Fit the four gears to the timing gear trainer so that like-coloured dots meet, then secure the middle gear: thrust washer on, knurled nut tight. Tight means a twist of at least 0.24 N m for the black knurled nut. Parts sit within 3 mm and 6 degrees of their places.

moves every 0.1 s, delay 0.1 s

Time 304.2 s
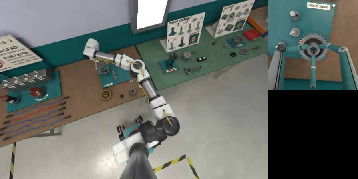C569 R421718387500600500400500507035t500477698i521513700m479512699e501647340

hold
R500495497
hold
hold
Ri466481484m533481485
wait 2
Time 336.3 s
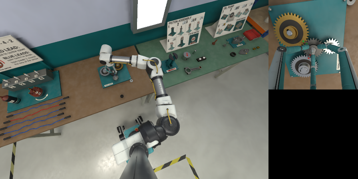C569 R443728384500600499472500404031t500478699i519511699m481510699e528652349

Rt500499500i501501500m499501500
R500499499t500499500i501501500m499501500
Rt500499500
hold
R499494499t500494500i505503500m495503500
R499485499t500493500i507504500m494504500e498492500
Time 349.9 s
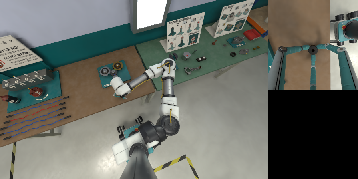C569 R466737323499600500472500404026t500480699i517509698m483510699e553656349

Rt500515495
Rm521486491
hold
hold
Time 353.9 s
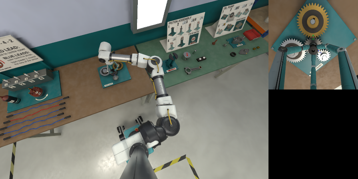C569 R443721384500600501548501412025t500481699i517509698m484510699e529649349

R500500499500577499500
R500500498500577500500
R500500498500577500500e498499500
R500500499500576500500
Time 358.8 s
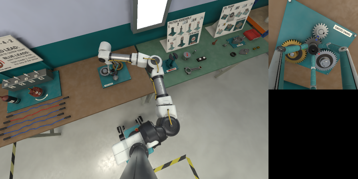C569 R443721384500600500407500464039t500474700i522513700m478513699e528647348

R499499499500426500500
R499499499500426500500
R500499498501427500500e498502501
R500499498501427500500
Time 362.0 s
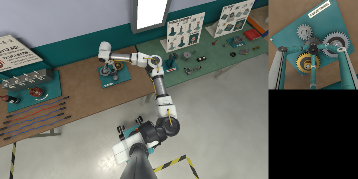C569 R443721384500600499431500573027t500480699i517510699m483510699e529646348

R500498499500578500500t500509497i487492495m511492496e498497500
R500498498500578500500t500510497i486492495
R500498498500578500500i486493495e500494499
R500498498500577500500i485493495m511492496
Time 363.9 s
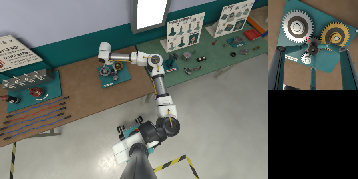C569 R443721384500600500598500522038t500475699i522513699m478513699e528642348

hold
R500498498500475500500
R500498498500451500500
R500499498500431500500e499507501
R500500499500425500500
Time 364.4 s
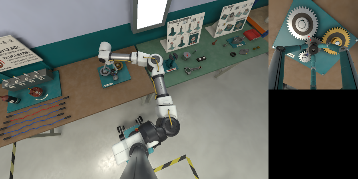C569 R443721384499600500586500551039t500474699i522513699m478513699e529643348

R499499499500423500500e498505500
R499498499500423500500
R500498499500422500500e498505500
R500499499500422500500
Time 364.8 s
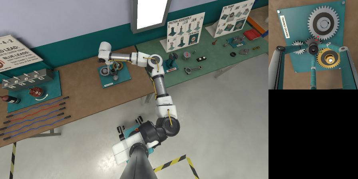C569 R443721384500600500518501598039t500474699i522513699m478513699e529645348

R500500498500422500500e499504500
R500499498500422500500
R500499498500422500500
R499498499500422500500e499504499
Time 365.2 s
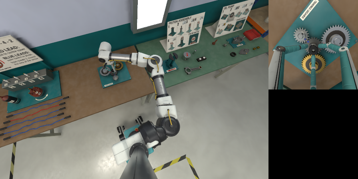C569 R443721384500600499435500576039t500474699i522513699m478513699e528646348

R499499499500423500500
R499498499500423500500
R500499498500422500500e498503500
R500499499500422500500
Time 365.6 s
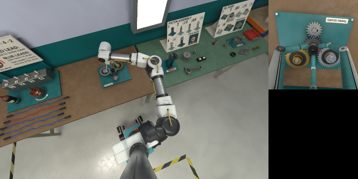C569 R443721384500600499400500499039t500474699i522513699m478513699e528647349

R500499499500422500500
R499499498500422500500e498504500
R499499498500422500500
R499499498501422500500e500501500
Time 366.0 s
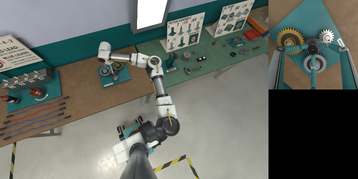C569 R443721384501600499437500422039t500474699i522513699m478513699e528648348

R500498498501422500500
R500499499501422500500
R500499499500422500500e500502500
R500499499500423500500t500502500i498499500m501499500
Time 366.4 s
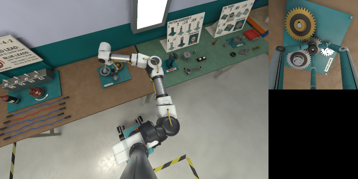C569 R443721384501600501520500402039t500474699i522513699m478513699e528649349

R500498499500423500500t500504500i496498500m503498500
R500498498500427500500i496498500e501502500
R500499498500447500500t500504500m503498500
Rt500504499i495497499m505497499
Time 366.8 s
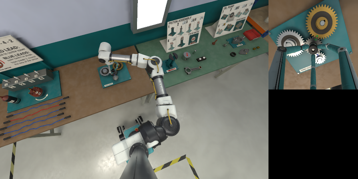C569 R443721384500600501582500442032t500478699i519511699m480512699e529649349

Rt500514495i482489493m517490494
R499498498500502500500t500521492i472483488m526485489
R499498498500525500500t500518494i476485490m522488491
R499498498500549500500t500513496i482489493m515491494
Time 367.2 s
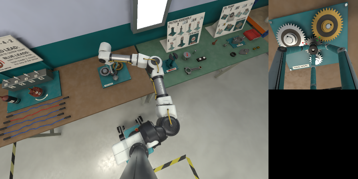C569 R443721384500600500593500463025t500480698i517510699m484510698e529649348

R499498498500567500500t500512497e499499499
R500498498500575500500i482490494m514491495
R500498499500577500500t500512497m513491495
R500498499500578500500t500513496i482490493m514491494e498498500
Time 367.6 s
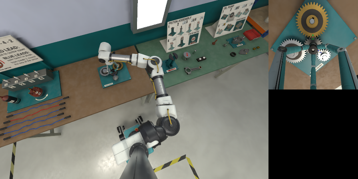C569 R443722384500600500555500416026t500480698i517510699m484510698e528649348

R500498499500578500500t500515496i481489493m516490494
R500498499500578500500t500512496i484491494m514492495
R500498499500578500500t500511497i486492495m512493496e497497500
R500498498500577499500t500510497
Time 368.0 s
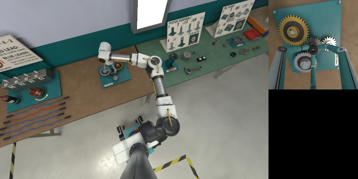C569 R443721383500600500470500404026t500480698i517510699m484509698e529648348

R500498498500577499500
R500498498500578500500
R500498498500578500500i487491495e499499500
R500498498500578500500t500512497i485490494m515492495
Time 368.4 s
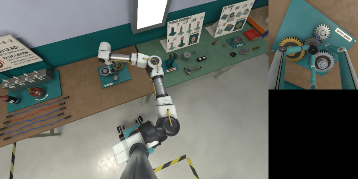C569 R443721384500600500404500472026t500480698i516510699m483510699e528648348

R500498498500578500500t500513496i483489493m517490493e498496500
R500498498500578500500t500515495i480487492m519489492
R500498498500578500500t500514496i481488493m518489493
R500498498500577500500e499498500
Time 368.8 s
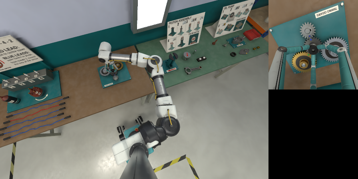C569 R443722384500600499417500556026t500481698i516510699m484510698e528647348

R500498498500577500500t500513496i481488492
R500498498500578500500e501494499
R500498498500578500500
R500498498500578500500t500511497i484489494m515490494
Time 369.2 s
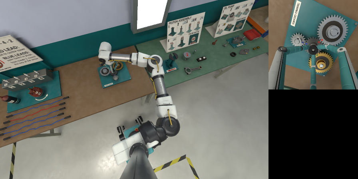C569 R443722384500600500490500599026t500481698i517510699m484510698e529646348

R499498497500578500500t500513496i481488492m517489493e498498500
R499498498500578500500
R499498498500578500500e499495499
R499498498500573500500t500509497i486491494m513492495
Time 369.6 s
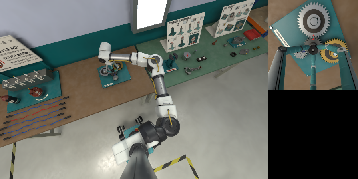C569 R443722384500600500570500571026t500481698i517510699m484510698e529644348

R499497498501552500500t500503499i495497498m504497498
Rt500499500i501500500m499500500
R499498498500510500500t500499500i501501500m499500500
R500498498500503500500t500498500i501501500m499500500
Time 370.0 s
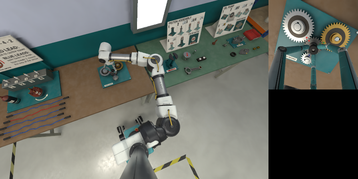C569 R443722384500600501597500523029t500479698i519511699m483511699e529643348

Rt500498500i501501500m498500500
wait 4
Rt500499500i501501500m499501500
R500499499t500498500i502501500m498501500
Rt500498501m498501501
Ri501500500
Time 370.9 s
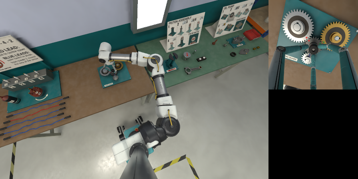C569 R443721384500600500598500522036t500476698i522513699m479512699e529643348

hold
hold
R500499499500476500500t500499500
R500499499500451500500m499500500e500503500
R500499499500431500500
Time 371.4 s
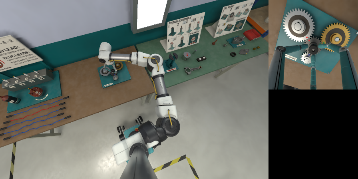C569 R443722384500600500594500533038t500474699i522513699m478513700e529643348

R500498499500424500500
R500498499500423500500e499505500
R499498499500422500500
R499499499500422500500
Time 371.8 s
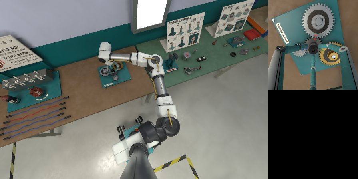C569 R443721384499600500538500592039t500474699i522513699m477513700e529645348

R499499498500422500500e498505500
R500500498500423500500
R500499499500423500500
R500499499500422500500e498504500
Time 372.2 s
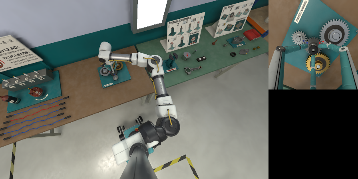C569 R443722384500600499453500588039t500474699i522513699m477513700e529646348

R499499499500422500500
R499498499500422500500
R499498498500422500500e499503499
R500499498500422500500
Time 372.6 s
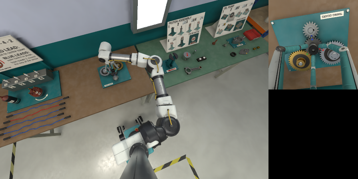C569 R443721384500600499402500521039t500474699i522513699m477513700e528647348

R500499498500422500500
R500499498500422500500e499503500
R499499499500422500500
R499499499501422500500
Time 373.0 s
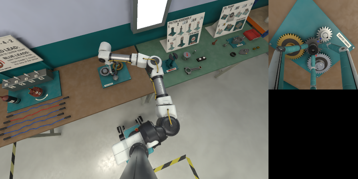C569 R443722384501600499422500438039t500474699i522513699m477513700e528648348

R499499498501422500500e500502500
R500499498500423500500
R500498499500423500500
R500498499500422500500e500502500
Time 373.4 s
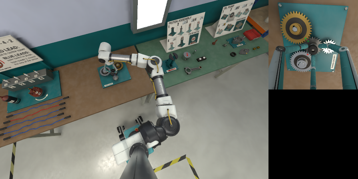C569 R443722384501600500498500400039t500474699i522513699m477513700e528648348

R500499499500422500500t500502500i498499500m503499500
R500498499500422500500t500505500i496498500m505497500
R500498498500426500500i496498500e501502500
R500499498500447500500t500503499i496497499m504497499
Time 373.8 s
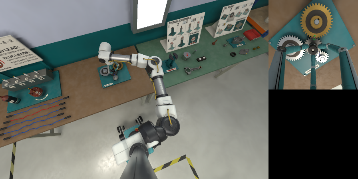C569 R443722384500600500576500435032t500477699i519512699m481511700e528649349

Rt500512496i485491495m515491494
Rt500519494i478487491m524487490
R499498499500503500500t500519494i478487491m524488491
R499498498500525500500
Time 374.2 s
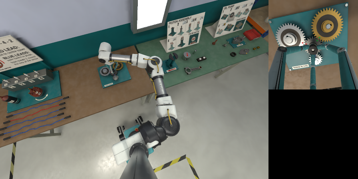C569 R443722384500600500594500465025t500480698i516510698m483509699e529649348

R500498498500549500500t500517495i480487492m522489492e498500500
R500498499501567500500t500516495i480489492m520488492
R500498499501575500500t500515496i480490493m518488493
R500498499501577500500i480491493m517488493e497498500
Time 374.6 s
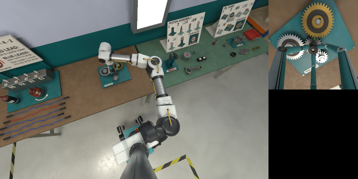C569 R443722384500600500563500423025t500480698i517509698m484510699e529649348

R500498499500577500500t500514496i481491493
R500498499500578500500i482491494m517489494
R500498499500578500500t500513496i483491494m516489494e499499499
R500498499500578500500t500512496
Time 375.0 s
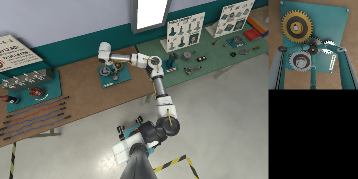C569 R443722384501600500493500400025t500480698i517509699m484510699e529649348

R500498499500578500500i484492494m515490494e499496499
R500498499500578500500t500511497i484492495
R501498498500578500500
R501498498500577500500e500498500
